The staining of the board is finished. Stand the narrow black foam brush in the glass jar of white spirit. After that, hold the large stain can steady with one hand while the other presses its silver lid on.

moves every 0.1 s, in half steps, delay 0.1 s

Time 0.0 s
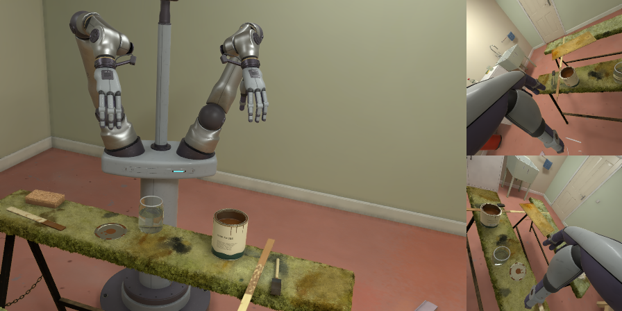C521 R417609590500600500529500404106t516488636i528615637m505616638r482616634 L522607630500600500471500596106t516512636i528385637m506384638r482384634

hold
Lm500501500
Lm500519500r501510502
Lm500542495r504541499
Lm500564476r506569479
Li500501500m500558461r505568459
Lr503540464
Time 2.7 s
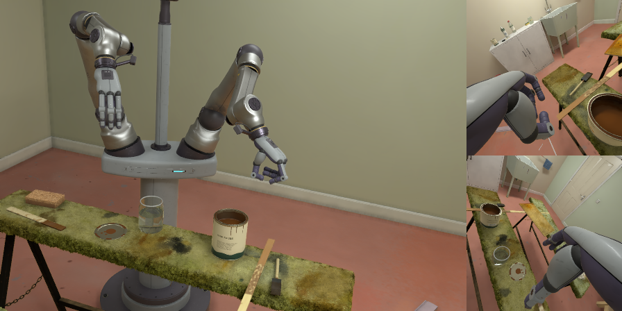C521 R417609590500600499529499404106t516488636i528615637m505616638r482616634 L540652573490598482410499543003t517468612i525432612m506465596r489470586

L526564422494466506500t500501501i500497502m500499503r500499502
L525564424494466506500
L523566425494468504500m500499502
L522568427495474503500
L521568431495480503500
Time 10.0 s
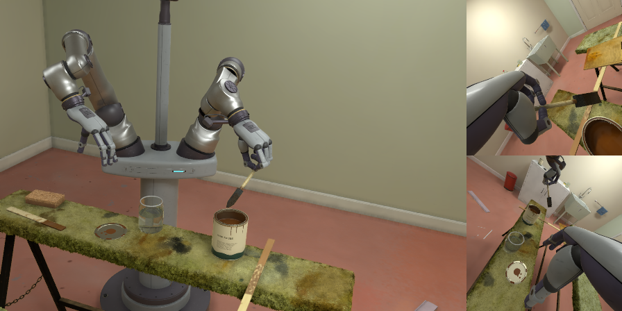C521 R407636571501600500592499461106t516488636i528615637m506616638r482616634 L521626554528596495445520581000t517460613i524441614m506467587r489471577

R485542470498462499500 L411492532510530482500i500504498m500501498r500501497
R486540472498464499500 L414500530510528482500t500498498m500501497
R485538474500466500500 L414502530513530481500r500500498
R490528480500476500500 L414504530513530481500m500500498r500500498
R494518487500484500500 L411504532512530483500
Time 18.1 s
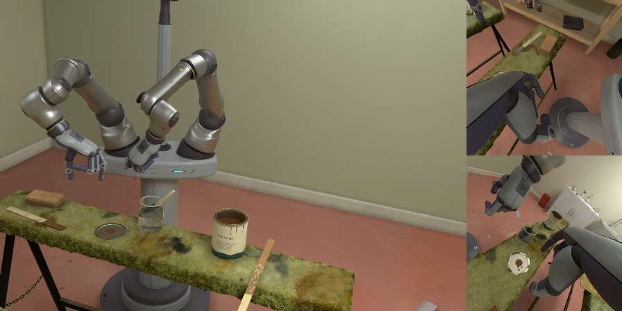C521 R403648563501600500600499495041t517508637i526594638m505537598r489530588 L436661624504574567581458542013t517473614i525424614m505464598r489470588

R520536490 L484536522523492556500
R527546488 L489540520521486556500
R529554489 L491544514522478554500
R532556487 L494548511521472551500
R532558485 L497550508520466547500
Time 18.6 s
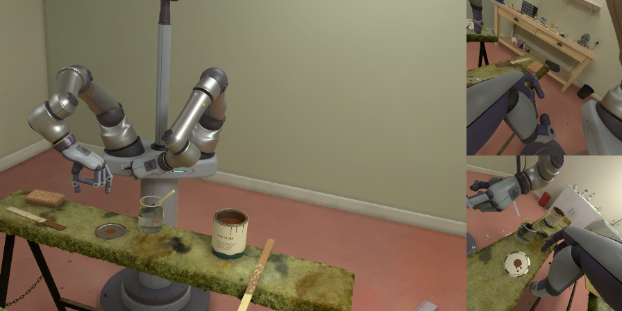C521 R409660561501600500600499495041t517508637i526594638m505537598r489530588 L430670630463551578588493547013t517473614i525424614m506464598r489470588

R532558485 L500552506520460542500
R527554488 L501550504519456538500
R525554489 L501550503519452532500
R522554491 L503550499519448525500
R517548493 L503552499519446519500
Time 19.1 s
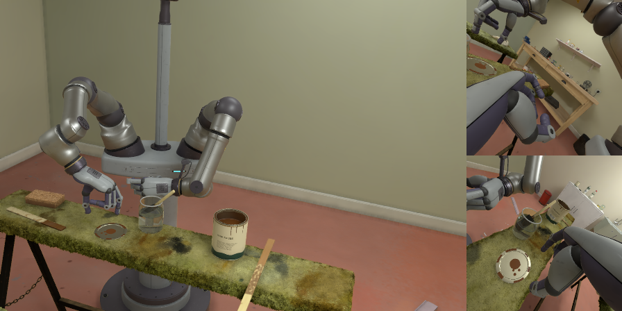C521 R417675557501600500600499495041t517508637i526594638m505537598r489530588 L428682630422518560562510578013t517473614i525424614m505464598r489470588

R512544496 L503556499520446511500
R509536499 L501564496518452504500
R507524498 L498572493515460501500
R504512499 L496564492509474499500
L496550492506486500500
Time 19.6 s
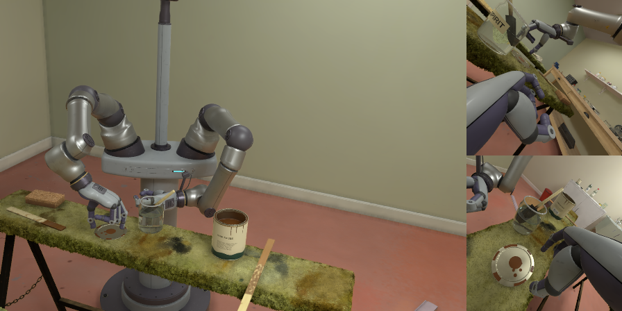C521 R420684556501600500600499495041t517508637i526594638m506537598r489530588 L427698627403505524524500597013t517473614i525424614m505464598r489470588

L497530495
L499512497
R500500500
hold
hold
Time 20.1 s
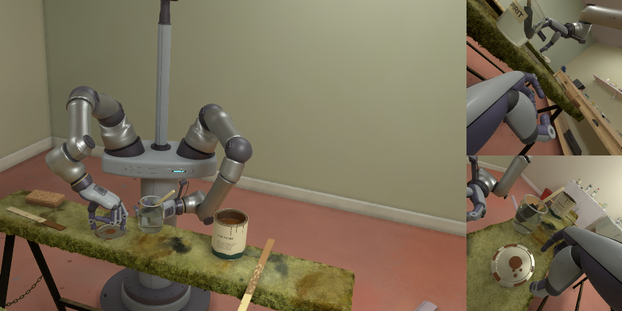C521 R420685556501600500600499495041t517508637i526594638m505537598r489530588 L426703626402505520520499598013t517473614i525424614m506464598r489470588

Lt504498502i500496503m500499502
Lt528485505i502478512m500492517r500497509
Lt548465498i505447510m500444543r498471537
Lt550446483i507433494m500399531r493416544
Lt527438469i505448485m500388497r490387514
Lt500446467i503470481r491404481
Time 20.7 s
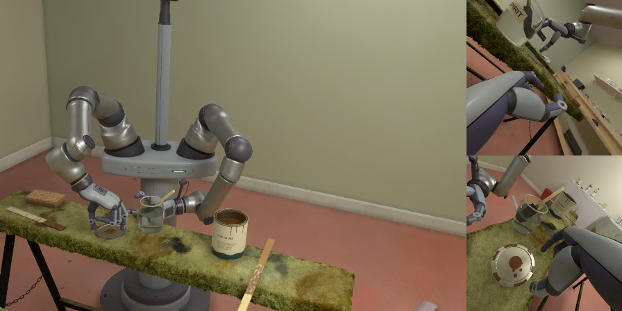C521 R420685556501600500600499495041t517508637i526594638m506537598r489530588 L426703626402505520520499598040t573431609i531362622m505387642r485415635

Lt488467479i502484486
Lt489486492i501491491m500487490r498485486
Lt494502506i500499499m500509504r501505504
Lt491512515i499509508m500568508r505553527
Lt482519519i498514511m500609476r510608508
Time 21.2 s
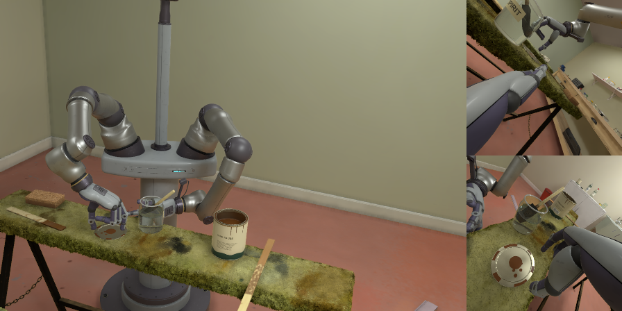C521 R420685556501600500600499495041t517508637i526594638m506537598r489530588 L426703627402505520520499598017t564391586i532355619m506360634r479348615

Lt476520514i498518511m500598448r510616463
Lt481513507i498516509m500550446r506576440
Lt489506502
Lt496502500m500503490
Lt498503500m500501496
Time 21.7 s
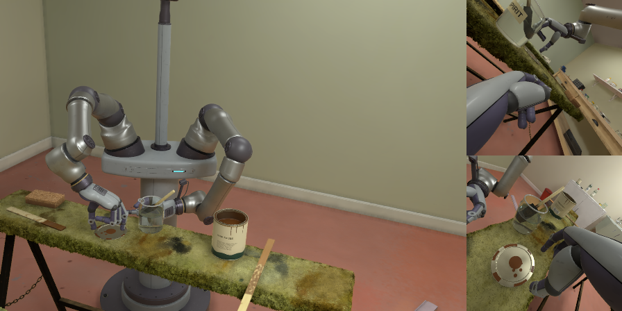C521 R420685556501600500600499495041t517508637i526594638m506537598r489530588 L426703626402505520520499598000t537411604i529376633m506472586r489476579

R501506498
R499514497
R499524497
R501530496
R501530496
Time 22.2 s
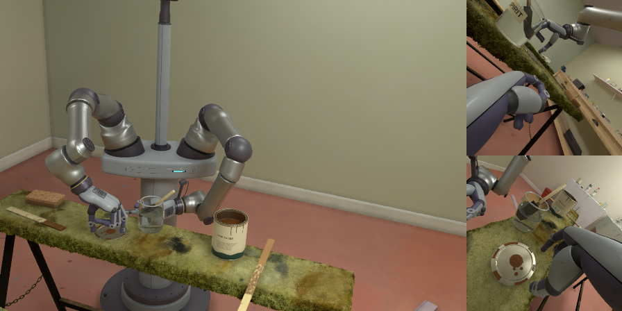C521 R420688556501600500600499495041t517508637i526594638m506537598r489530588 L426703626402505520520499598000t536414604i529376633m506472583r489476577

R501524498
R500518500
R499512502
hold
R500504500
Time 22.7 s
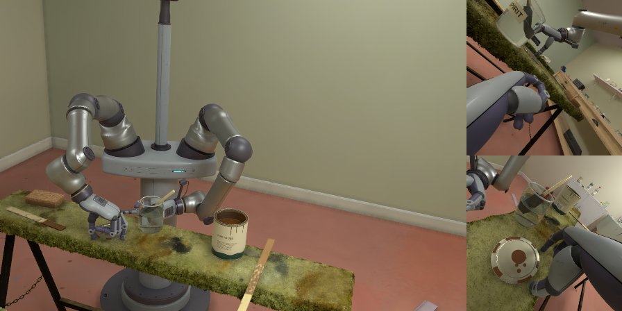C521 R420693555501600500600499495041t517508637i526594638m506537598r489530588 L426703626402505520520499598000t536414604i529376633m506472583r489476577

hold
hold
R499504504
R499502510t499500500
R497502522
R496500532
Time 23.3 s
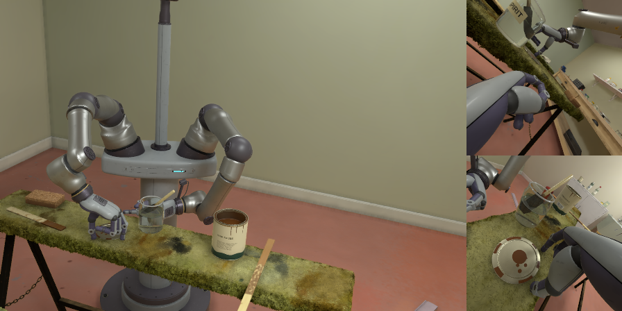C521 R420693557501600500600499495041t515508637i526594638m506537598r489530588 L426703626402505520520499598000t536414604i529376633m505472583r489476577

R493500540t502500500
R489500547
R488500549t502500500
R488500549
R489502547
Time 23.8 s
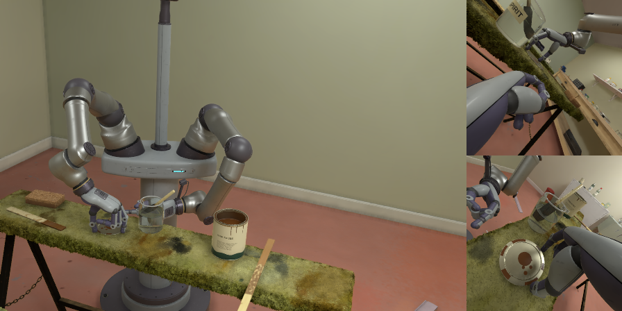C521 R418693568501600500600499495041t516508637i526594638m505537598r489530588 L426703626402505520520499598000t536414604i529376633m505472583r489476577

R488502549
R490500549
R490500547
R490500543
R491500533
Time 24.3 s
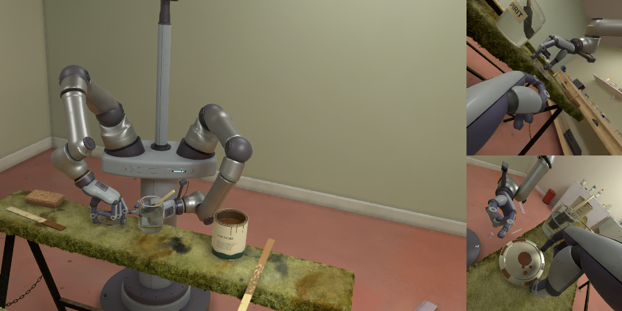C521 R415693581501600499600499495041t517508637i526594638m505537598r489530588 L426703626402505520520499598000t536414604i529376633m505472583r489476577

R494502523
R497502514
hold
R499500502
hold
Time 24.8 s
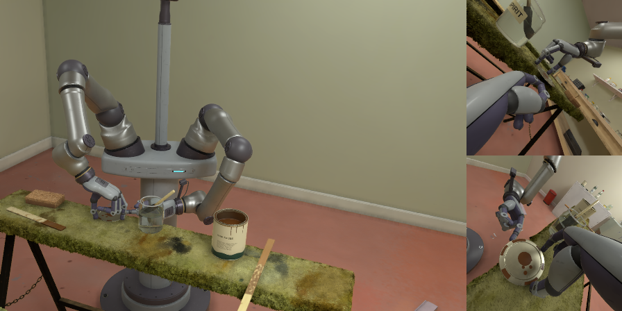C521 R414693586501600500600499495041t517508637i526594638m506537598r489530588 L426703626402505520520499598000t536414604i529376633m506472583r489476577

hold
Rt500499500
Rt500493500i501506500 L492500497
R501498498t499486500i501512500 L483500494
R501496498t500483499i502516500 L475500494
R501494498t500486498i501511500 L471500492
R501494498i501508499 L467500491
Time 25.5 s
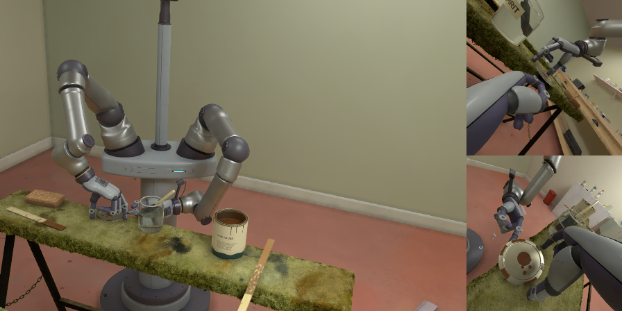C521 R414692586501600500600499495064t516492636i528608638m505537598r489530588 L422703625402505520520499598000t536414604i529376633m505472583r489476577

R501496498t500497500 L469500492
R501498498 L477494494
Ri500501500 L485490495
L491486495
L497482495
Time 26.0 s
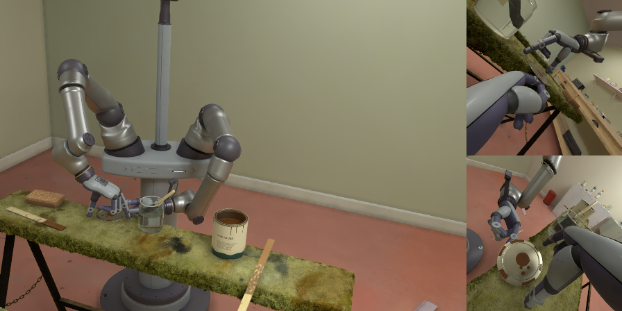C521 R414692585502600500600498495071t517488636i528614638m506537598r489530588 L416702624402505520520499598000t536414604i529381635m505472583r489476577

L501480496i501495498
L501480498i501494497
L500480500i500498499
L501480498
L501484498i500501501
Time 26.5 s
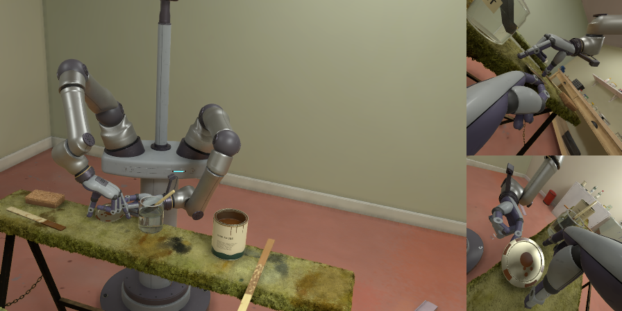C521 R414692585502600500600498495071t517488636i528614638m505537598r489530588 L416696623402505520520499598000t536414604i530375632m505472583r489476577

L500488500
Li500501500
L500498500
hold
hold
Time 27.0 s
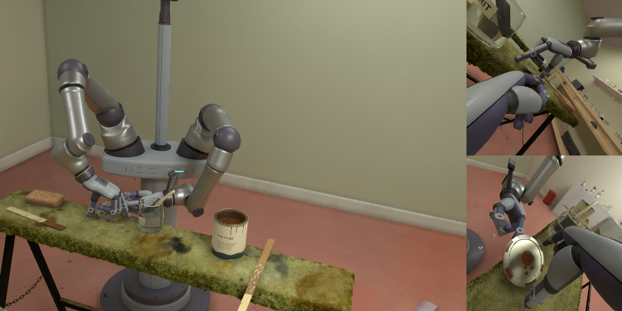C521 R414692585502600500600498495071t517488636i528614638m506537598r489530588 L416694623402505520520499598000t536414604i529376633m506472583r489476577

R498498506498502499500
R498498512494506500500
R497498520488510498500
R496498526484512497500
R492498529482514498500
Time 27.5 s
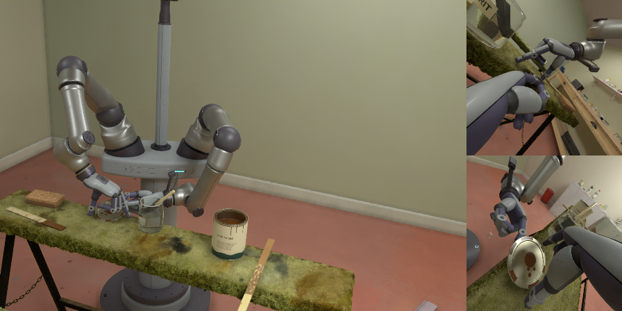C521 R414691588502600493599497490071t517488636i528614638m505537598r489530588 L416694623402505520520499598000t536414604i529376633m505472583r489476577

R494498530482514498500
R496498524486512497500
R497500516492508499500
hold
R499500502
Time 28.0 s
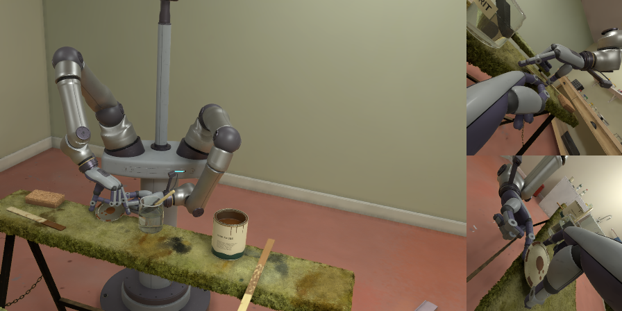C521 R412691594502598481598494480071t517488636i528614638m506537598r489530588 L416694623402505520520499598000t536414604i529376633m506472583r489476577

hold
hold
R502502501499500497500t500507501i500498501
R503502499499500496500t500509501i500495501
Rt500508501
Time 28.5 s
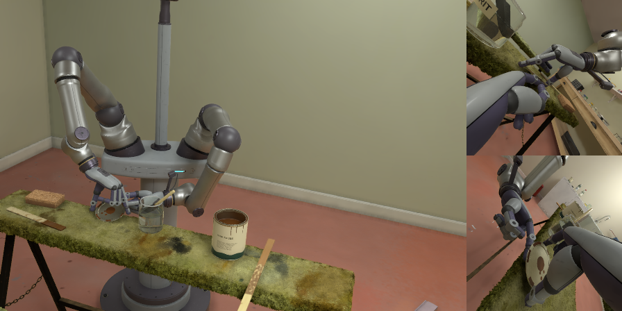C521 R413691594504598480598492480064t517494637i528612638m506537598r489530588 L416694623402505520520499598000t536414604i529376633m506472583r489476577

R500500500t500505500i500496500
Rt500503501i500498501
Rt500507501i500493502m500498496r500499496
Rt500508501i499492502m500498495r500498495
Rm500498495r500499495
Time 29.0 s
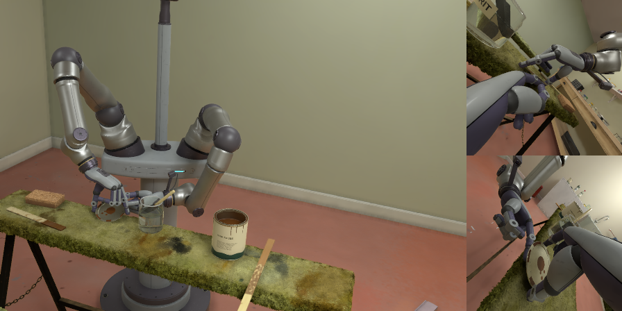C521 R413691594504598480598492480060t516497637i528610639m505535594r489529584 L416694623402505520520499598000t536414604i529376633m505472583r489476577

Rt501508501m500498495r500499495
Rm500498495r500499495
Rm500498495r500499495
Rm500499495r500499495
Rm500499495r500499495
